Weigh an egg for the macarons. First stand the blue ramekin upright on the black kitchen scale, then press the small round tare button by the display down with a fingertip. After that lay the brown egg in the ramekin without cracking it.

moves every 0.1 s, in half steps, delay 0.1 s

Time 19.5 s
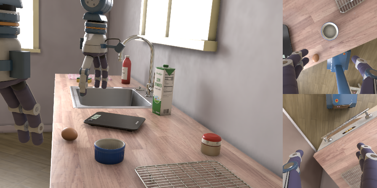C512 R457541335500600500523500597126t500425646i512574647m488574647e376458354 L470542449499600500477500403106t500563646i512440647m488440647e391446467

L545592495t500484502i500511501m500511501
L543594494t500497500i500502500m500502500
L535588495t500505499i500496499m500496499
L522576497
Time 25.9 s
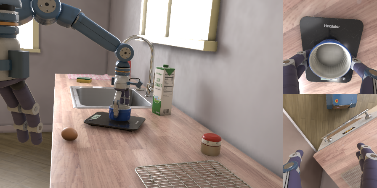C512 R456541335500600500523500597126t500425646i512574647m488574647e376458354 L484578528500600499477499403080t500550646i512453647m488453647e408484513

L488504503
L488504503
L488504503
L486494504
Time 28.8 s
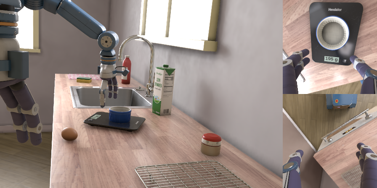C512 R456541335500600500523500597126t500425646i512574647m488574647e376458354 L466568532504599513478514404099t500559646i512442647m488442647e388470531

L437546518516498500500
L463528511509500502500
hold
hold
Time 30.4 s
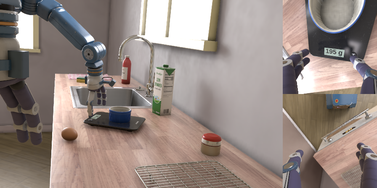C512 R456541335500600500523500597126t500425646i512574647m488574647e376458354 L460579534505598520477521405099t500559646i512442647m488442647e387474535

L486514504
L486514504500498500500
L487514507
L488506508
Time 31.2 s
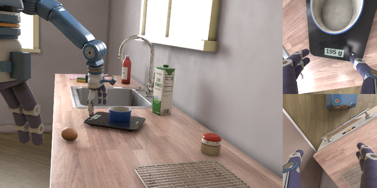C512 R457541336499600500523500597126t500425646i512574647m488574647e376458354 L460575534505598519478520405100t500559646i512442647m488442647e385474536

L483490505t500499500
hold
hold
hold
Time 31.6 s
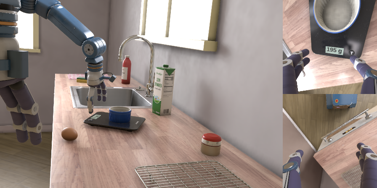C512 R457541335500600500523500597126t500425646i512574647m488574647e376458354 L460573534505598520478521405099t500558646i512442647m488442647e384473536

hold
L485494506
hold
hold
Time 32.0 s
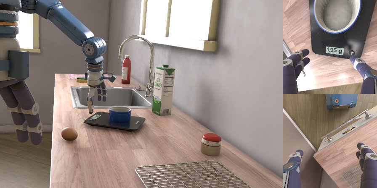C512 R456541335500600500523500597126t500425646i512574647m488574647e376458354 L460573534505598520478521405099t500558646i512442647m488442647e384473536

hold
L481482479496502502500t500489500i500511500m500511500
L474466449493504502500
L468462421492504504500t500490500i500511500m500511500
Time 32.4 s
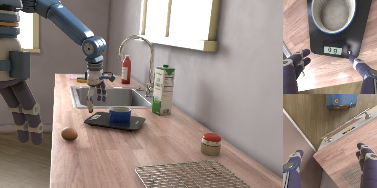C512 R457541336500600500523500597126t500425646i512574647m488574647e376458354 L459571529505598518476519405084t500551646i512450647m488450647e383470535

L466472409491504505500t500495500i500511500m500511500
L463482399489506504500t500497500i500511500m500511500
L466488399489506504500t500496500i500505500m500505500
L466492399489506504500t500493500i500505500m500505500
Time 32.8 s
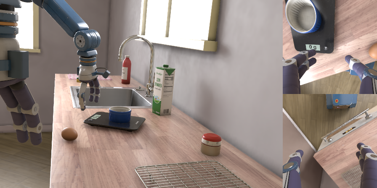C512 R456541335500600500523500597126t500425646i512574647m488574647e376458354 L454566508503599512472512405067t500545646i512461647m488461647e385460526

L466496396488506503500t500492500
L467502394488506503500t500499499i500505499m500505499
L470508397488506503500t500497500i500502500m500502500
L476518412489504504500t500495499i500504499m500504499
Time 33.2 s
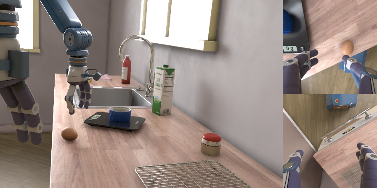C512 R456541335500600500523500597126t500425646i512574647m488574647e376457354 L448567486501600505467505406058t500540645i512465646m488465646e390451507

L481526434490504503500t500497500i500499500m500499500
L486520466i500499500m500499500
hold
L493500505
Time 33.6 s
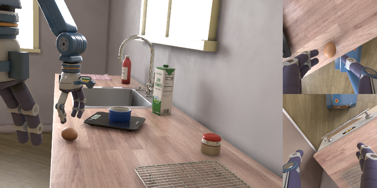C512 R457541335500600500523500597126t500425646i512574647m488574647e376458354 L447571476500600501465501406055t500537645i512465646m488464646e393449497

hold
hold
L493526505500502500500t500496500i500504500m500504500
L491552508500504500500i500503500m500503500
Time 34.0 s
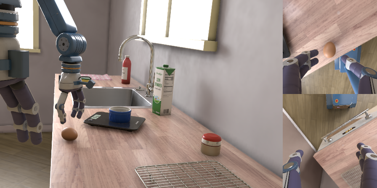C512 R456541335500600500523500597126t500425646i512574647m488574647e376458354 L446571476500600500465500406055t500537645i512464646m488464646e393449497

L491558508i500504500m500504500
L494546508t500495499i500504499m500504499
L494526508t500499500i500501500m500501500
hold
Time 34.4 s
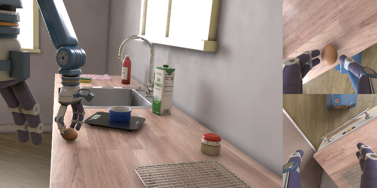C512 R457541335500600500523500597126t500425646i512574647m488574647e376458354 L446582476500600500463500407045t500531645i512469646m488469646e399456496

hold
hold
hold
hold
Lt500489500i500512500m500512500
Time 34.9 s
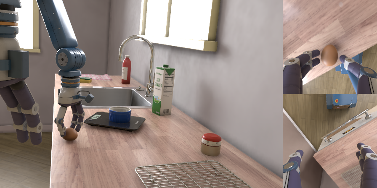C512 R456541335500600500523500597126t500425646i512574647m488574647e376458354 L446582476500600500463500407047t500532645i512468646m488468646e399456496

hold
Lt500489500i500512500m500512500
Lt500499499i500499499m500501499
Lt500495497i500501498m500502498
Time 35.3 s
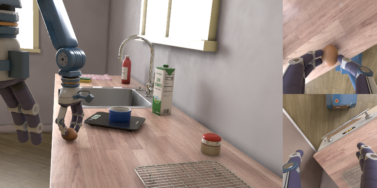C512 R456541335500600500523500597126t500425646i512574647m488574647e376458354 L446582476500600500464500407033t500526646i512476647m488475647e399456496

Lt500492497i500503498m500505498
hold
Lt500492498i500506499m500507498
Lm500508498
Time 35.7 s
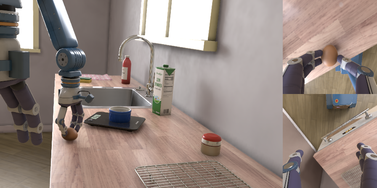C512 R457541335500600500523500597126t500425646i512574647m488574647e376458354 L446582476500600500464500407033t500525645i512475646m488474647e399456496

hold
hold
L494480508
L497462510
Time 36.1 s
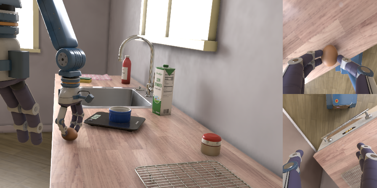C512 R457541335500600500523500597126t500425646i512574647m488574647e376458354 L446581476500600500464500407032t500525645i512476646m488475646e399455496

L507442523503502500500
L517432539504504498500
L534434560505504497500
L543446578507504498500
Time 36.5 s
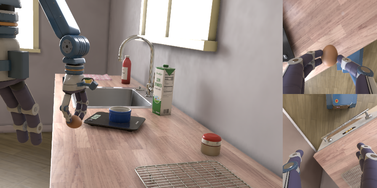C512 R456541335500600501523500597126t500425646i512574647m488574647e376458354 L450571481501600501462502408032t500525645i512476646m488475646e394452501

L553456588507504498500
L556466591507504498500
L554474592508504499500
L554480592508504499500
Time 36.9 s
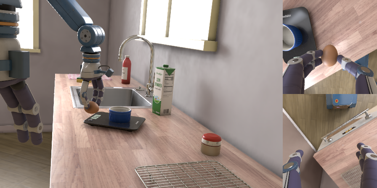C512 R457541335500600500523500597126t500425646i512574647m488574647e376458354 L463562500503600505458506409032t500525645i512476646m488475646e392456513

L554488592507504498500
L556494593508504496500
L554502592508504496500
L554512586508504496500
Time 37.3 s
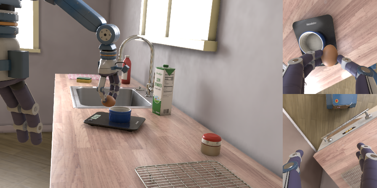C512 R456541335500600500523500597126t500425646i512574647m488574647e375457354 L476561518505599509456510411032t500525645i512476646m488475646e396464516

L541532571507504498500
L525546548507504498500
L508546525
L498536512
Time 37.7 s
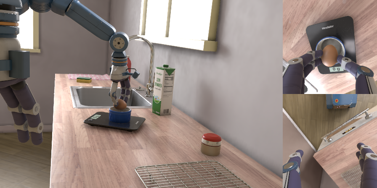C512 R457541335500600500523500597126t500425646i512574647m488574647e375457354 L484569528506599512453513413032t500525645i512476646m488475646e404474514

L489518504
hold
hold
hold
